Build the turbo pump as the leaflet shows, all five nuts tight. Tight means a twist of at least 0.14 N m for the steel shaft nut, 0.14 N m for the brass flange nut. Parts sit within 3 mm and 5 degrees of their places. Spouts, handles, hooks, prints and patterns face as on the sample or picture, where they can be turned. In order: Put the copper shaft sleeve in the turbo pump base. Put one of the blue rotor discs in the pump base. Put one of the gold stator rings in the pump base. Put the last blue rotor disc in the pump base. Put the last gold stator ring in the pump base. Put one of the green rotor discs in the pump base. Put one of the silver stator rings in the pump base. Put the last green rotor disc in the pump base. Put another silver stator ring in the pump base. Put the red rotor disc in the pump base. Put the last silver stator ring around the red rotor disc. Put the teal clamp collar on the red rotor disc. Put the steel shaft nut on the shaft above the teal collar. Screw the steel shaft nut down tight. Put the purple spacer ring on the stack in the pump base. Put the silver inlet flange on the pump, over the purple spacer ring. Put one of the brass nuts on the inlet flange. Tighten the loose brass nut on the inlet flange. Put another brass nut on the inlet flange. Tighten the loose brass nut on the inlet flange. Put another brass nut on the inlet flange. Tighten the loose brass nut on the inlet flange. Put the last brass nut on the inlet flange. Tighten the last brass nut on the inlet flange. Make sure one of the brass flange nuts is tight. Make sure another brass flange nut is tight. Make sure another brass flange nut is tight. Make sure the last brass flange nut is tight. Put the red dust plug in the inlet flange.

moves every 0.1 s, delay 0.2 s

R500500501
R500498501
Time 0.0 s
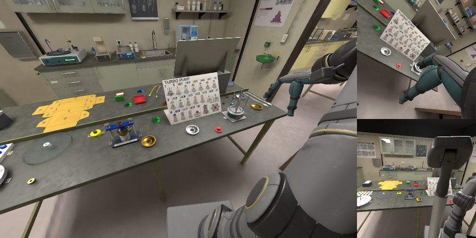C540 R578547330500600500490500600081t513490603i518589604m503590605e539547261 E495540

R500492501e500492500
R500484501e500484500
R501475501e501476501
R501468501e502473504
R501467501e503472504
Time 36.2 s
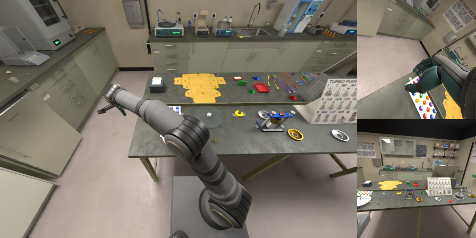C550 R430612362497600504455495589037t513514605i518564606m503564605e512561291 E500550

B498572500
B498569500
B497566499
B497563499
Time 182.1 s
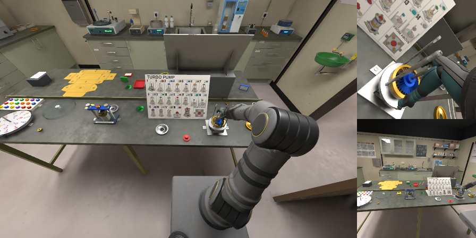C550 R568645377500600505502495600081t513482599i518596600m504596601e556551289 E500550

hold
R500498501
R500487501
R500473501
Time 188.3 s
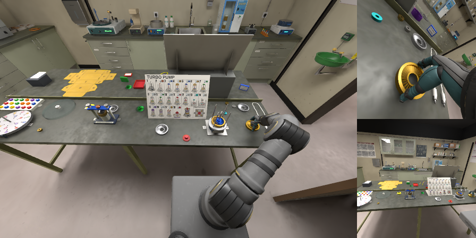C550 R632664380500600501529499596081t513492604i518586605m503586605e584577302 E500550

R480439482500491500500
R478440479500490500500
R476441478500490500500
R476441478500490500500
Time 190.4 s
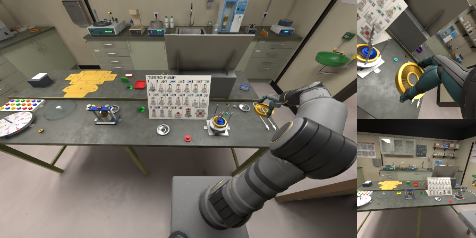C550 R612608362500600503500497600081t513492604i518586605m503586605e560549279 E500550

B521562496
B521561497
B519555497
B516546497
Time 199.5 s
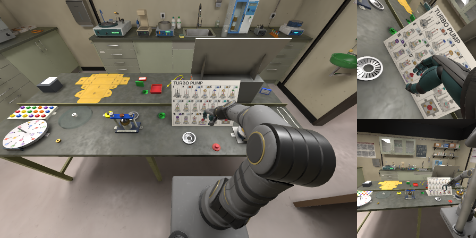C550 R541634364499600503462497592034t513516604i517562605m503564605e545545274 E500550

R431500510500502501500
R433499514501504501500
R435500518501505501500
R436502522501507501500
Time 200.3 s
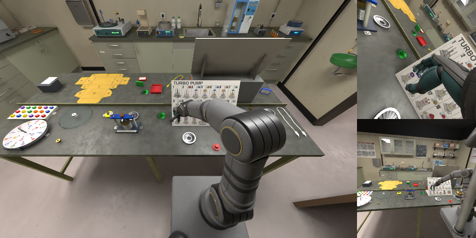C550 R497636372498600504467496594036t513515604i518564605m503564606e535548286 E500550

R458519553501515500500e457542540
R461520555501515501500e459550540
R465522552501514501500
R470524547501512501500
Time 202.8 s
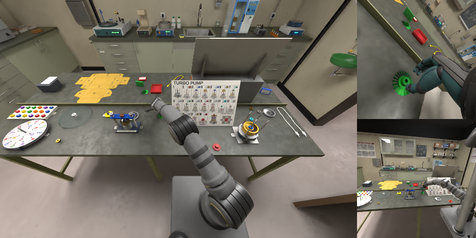C550 R469660405500600506498494600036t513515604i518564605m503564606e507583312 E500550

R501510500
hold
hold
hold
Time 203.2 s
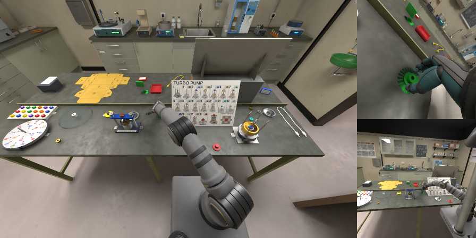C550 R469665405500600505498495600036t513515604i518564605m503564606e506587313 E500550

Rt500505500i500495500m500494500
hold
Rt500505500i500495500m500494500
Rt500504500i500494500m500494500
Rt500504500i500495500
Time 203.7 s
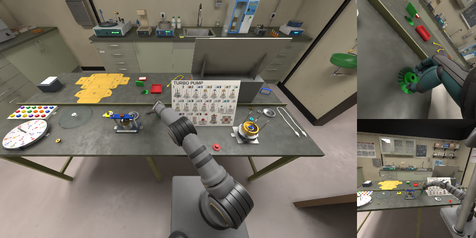C550 R469665405500600505498495600028t513519604i518559605m503559606e506587313 E500550

Rt500504500
Rt500502499i500498499m500498499
Rt500506499i500495499m500497499
Rt501509498i500493498m500496499
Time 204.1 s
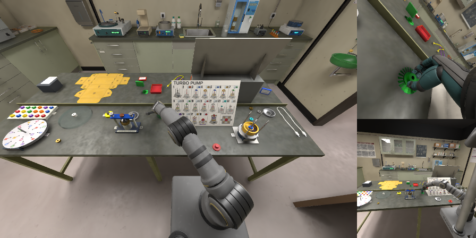C550 R469665405500600505498495600020t513522605i518555606m503554606e506587313 E500550

Rt501510498i500493498m500497499
Rt501510498i499492498m500497499
hold
hold
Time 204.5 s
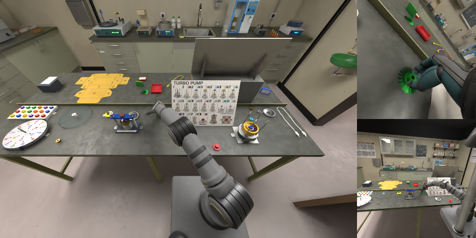C550 R469665405500600505498495600016t512524604i518554605m503552605e506587313 E500550

Rt501507498i500494498
Rt501505499i500495499m500499500
Rt501503499i500496499
R501497500t501502499i500497499m500501500
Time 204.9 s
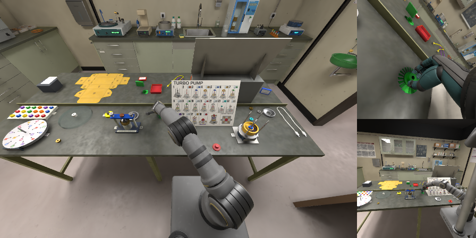C550 R469665405500600505498495600016t512524604i518554605m503551605e506587313 E500550

R501485500i500497499
R501470500
R501451500500498500500t501506499i500496499m500499500
R501438500500497500500t501510498i500493498m500497499
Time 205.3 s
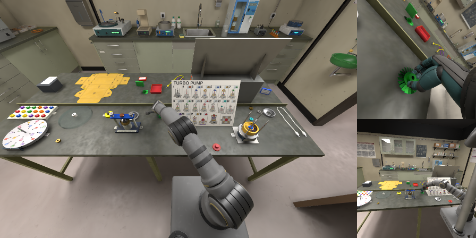C550 R469663405500600505498495600018t513523604i518554605m503552605e506587313 E500550

R501429500500495500500t501511497i499492498
R502426500500494500500i499492498
R502425499500493500500t502509498
R504425499500493500500t502508498i500493498
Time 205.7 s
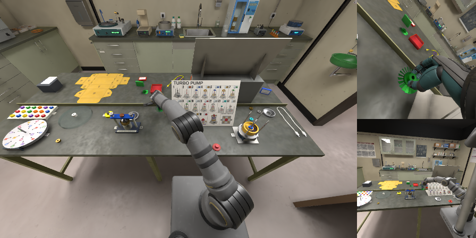C550 R469644405500600505495495600016t512524604i518554605m503551605e510578311 E500550

R510427497500493500500t501507499
R519431495500493500500t501506499i500494499m500499500
R536446490500494500500t501506499i500495499
R551464484500495500500t501505499i499496499m501500500
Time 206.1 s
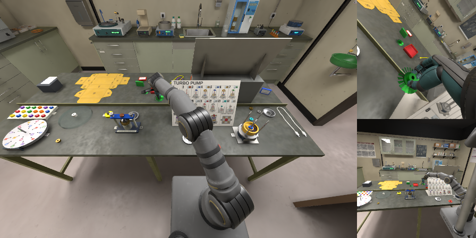C550 R470619405499600505487495599016t513524604i518554605m503551604e515571309 E500550

R564481480500496500500t501503499
R569492478500497500500i499497499
R572497478t500502499
R571500478i500498499m500501500
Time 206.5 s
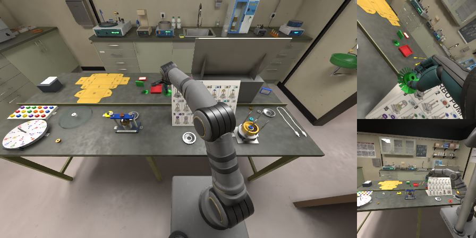C550 R487607400499600506481494598017t513523604i517554606m504551605e525559302 E500550

R572500479t500503499i500497499
R571500479t501507499i500495499m500499500
R572500479499502500500t501511498i500493498m500497499
R571499478499503500500i500492498
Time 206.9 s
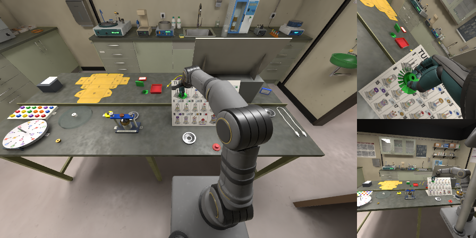C550 R510607393499600506480494598018t513522604i517554605m504552605e536550291 E500550

R571499478500504500500
R571499479500504499500t501507498i500494498
R571500479500504499500t501505499i499495499m500499500
R571500479499504500500t501504499i499496499
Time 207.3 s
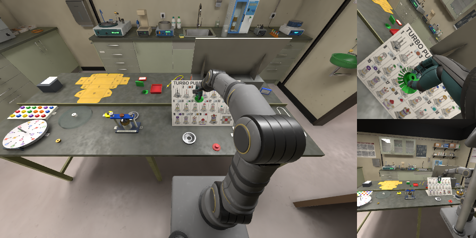C550 R533607386499600506483494598016t513524604i518553606m504551605e542547282 E500550

R571500479499505500500t501503499i500497499
R571500479500505500500i500497499m499500500
R571500479500505500500t501502500
R571500478500504500500
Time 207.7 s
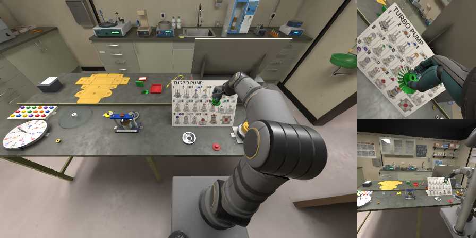C550 R557607379499600506488494599017t513523604i518553606m504551605e545545277 E500550

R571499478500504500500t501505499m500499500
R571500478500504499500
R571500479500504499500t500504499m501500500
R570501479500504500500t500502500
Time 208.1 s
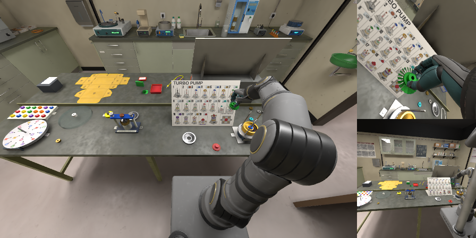C550 R580607371499600506493494600017t513523605i518554606m503551605e548545276 E500550

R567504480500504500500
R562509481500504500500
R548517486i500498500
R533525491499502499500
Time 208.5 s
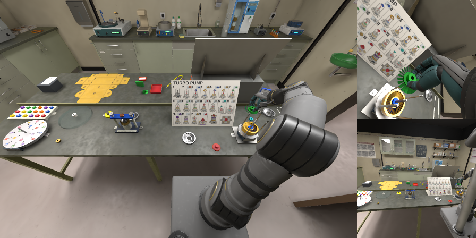C550 R603608365500600506497494600018t513522605i518554606m504551605e553547279 E500550

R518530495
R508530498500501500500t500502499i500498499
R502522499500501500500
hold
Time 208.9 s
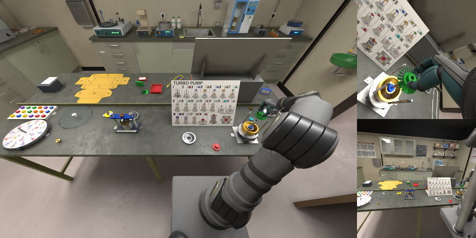C550 R614616361501600505499495600018t513522605i518554606m504551605e559549283 E500550

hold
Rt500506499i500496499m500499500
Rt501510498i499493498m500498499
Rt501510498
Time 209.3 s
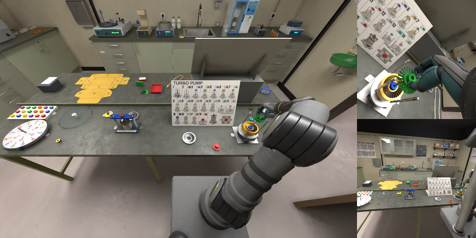C550 R614620361500600506500494600018t513522604i518554605m504551605e560550284 E500550

Rt501508498
Rt501506499i500494499
Rt501505499i500495499m500499500
hold
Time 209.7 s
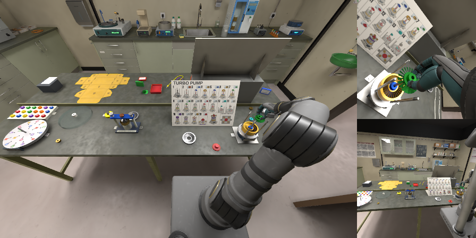C550 R614620361500600506500494600016t513524604i517554605m504551605e560550284 E500550

Rt500504499i500496499m499500500
Rt500503500i500497499
Rt500502500
Ri500498499
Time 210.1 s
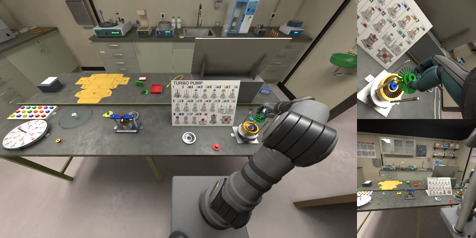C550 R614620361500600506500494600017t513523604i518553606m503551605e560550284 E500550

R500500501
R499500501t501502499m501501500
hold
hold
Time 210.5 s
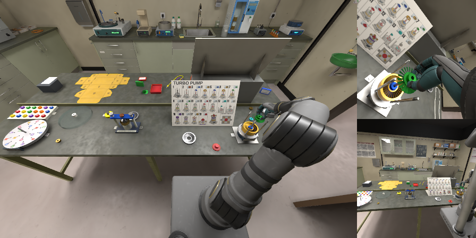C550 R614620361500600506500494600017t512522605i518554605m503551605e560550284 E500550

R500500501t501504500
Rt501508499i499495499m500498500
Rt501512497i499492498m500497499
R501503501t501510497i499493498
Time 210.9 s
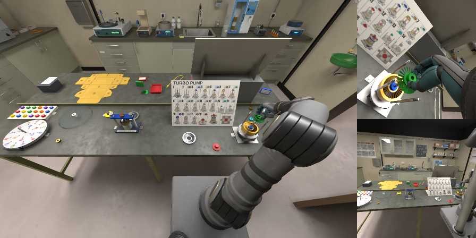C550 R614620361500600506500494600018t513522605i518554605m504552605e560550284 E500550

R501507503t501507498
R502512504t501505499i500495499m500499500
R501513503t500504499i500496499
R501514502t500503499
